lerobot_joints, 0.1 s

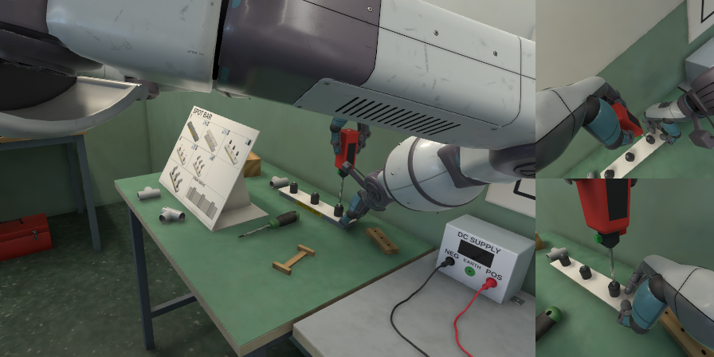R joints 90 52 -107 86 55 -15 75, 782 -244 20, 3 50 -87, 100 -8 -1, 6, tips 24 40 132, 27 77 135, 9 54 93. L joints 89 9 -75 78 49 -67 35, 795 -218 230, 1 1 -100, -83 55 -1, 37, tips 21 -28 153, 30 -85 154, 6 -86 155. Torso joints 523. Base. Camera -121 -499 496, 81 46 -37, 51 -86 4
{"right_j1.pos": 89.5, "right_j2.pos": 52.5, "right_j3.pos": -106.8, "right_j4.pos": 86.5, "right_j5.pos": 55.0, "right_j6.pos": -15.2, "right_j7.pos": 74.9, "right_grip.pos": 5, "right_thumb_x.pos": 24.1, "right_thumb_y.pos": 39.8, "right_thumb_z.pos": 132.4, "right_index_x.pos": 26.5, "right_index_y.pos": 77.1, "right_index_z.pos": 135.1, "right_middle_x.pos": 8.5, "right_middle_y.pos": 54.3, "right_middle_z.pos": 92.5, "left_j1.pos": 89.3, "left_j2.pos": 8.6, "left_j3.pos": -75.2, "left_j4.pos": 78.1, "left_j5.pos": 49.4, "left_j6.pos": -66.9, "left_j7.pos": 35.2, "left_grip.pos": 31, "left_thumb_x.pos": 21.4, "left_thumb_y.pos": -28.2, "left_thumb_z.pos": 153.0, "left_index_x.pos": 30.2, "left_index_y.pos": -84.8, "left_index_z.pos": 154.4, "left_middle_x.pos": 6.2, "left_middle_y.pos": -85.7, "left_middle_z.pos": 154.6, "t1.pos": 523.4, "forward.pos": 0.0, "left.pos": 0.0, "turn_left.pos": 0.0}

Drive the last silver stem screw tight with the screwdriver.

{"right_j1.pos": 89.4, "right_j2.pos": 52.3, "right_j3.pos": -107.0, "right_j4.pos": 86.0, "right_j5.pos": 55.0, "right_j6.pos": -14.9, "right_j7.pos": 74.8, "right_grip.pos": 5, "right_thumb_x.pos": 23.3, "right_thumb_y.pos": 38.8, "right_thumb_z.pos": 133.1, "right_index_x.pos": 26.5, "right_index_y.pos": 77.3, "right_index_z.pos": 135.1, "right_middle_x.pos": 8.5, "right_middle_y.pos": 54.5, "right_middle_z.pos": 92.2, "left_j1.pos": 89.0, "left_j2.pos": 8.4, "left_j3.pos": -75.3, "left_j4.pos": 77.4, "left_j5.pos": 49.4, "left_j6.pos": -66.6, "left_j7.pos": 34.9, "left_grip.pos": 18, "left_thumb_x.pos": 23.2, "left_thumb_y.pos": -47.1, "left_thumb_z.pos": 149.0, "left_index_x.pos": 29.9, "left_index_y.pos": -74.1, "left_index_z.pos": 151.6, "left_middle_x.pos": 6.0, "left_middle_y.pos": -79.5, "left_middle_z.pos": 153.3, "t1.pos": 523.1, "forward.pos": 0.0, "left.pos": 0.0, "turn_left.pos": 0.0}
